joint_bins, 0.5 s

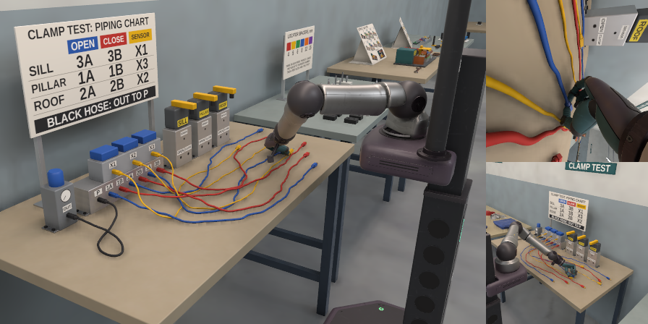R joints -51 85 -58 107 19 0 16, 525 -138 1, -15 -73 -67, 98 -21 1, 2, tips 16 35 106, 19 60 106, 6 43 67, -10 40 59, -21 40 53. Torso joints 744. Base. Camera -214 1517 671, 45 -82 -37, -87 -49 2

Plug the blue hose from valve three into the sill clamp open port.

125 110 121 138 118 125 118 0 127 127 129 128 129 129 128 129 125 127 129 126 128 129 126 128 128 128 128
